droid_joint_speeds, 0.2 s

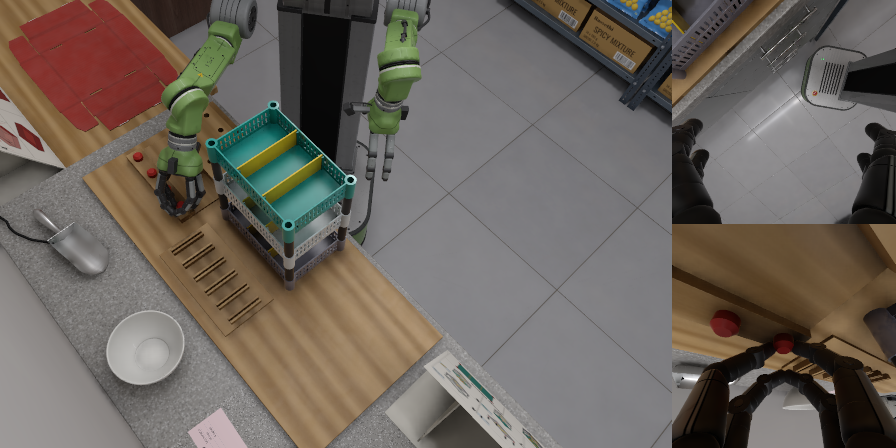R joints 7 -20 49 75 157 81 67, 581 -257 54, 57 -7 -82, 13 99 0, 15, tips 18 -16 145, 18 16 145, -18 5 145, -18 -4 145. L joints -2 -44 82 78 70 -154 78, 388 167 131, 1 -7 -100, -99 -15 0, 126, tips 18 91 135, 18 -91 135, -18 -92 135, -18 91 135. Torso joints 837. Base. Camera 1185 105 1184, -48 0 -88, -12 99 6

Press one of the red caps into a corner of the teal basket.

[0.00, -0.06, 0.20, 0.12, -0.11, 0.32, -0.15, 1.00, -0.001, -0.006, 0.003, 0.000, 0.008, 0.009, 0.000, 0.009, 0.009, 0.000, -0.007, 0.008, 0.00, -0.01, 0.00, 0.02, 0.00, 0.00, 0.00, 0.00, 0.000, 0.000, 0.000, 0.000, 0.000, 0.000, 0.000, 0.000, 0.000, 0.000, 0.000, 0.000, 0.000, 0.000, 0.000, 0.00]
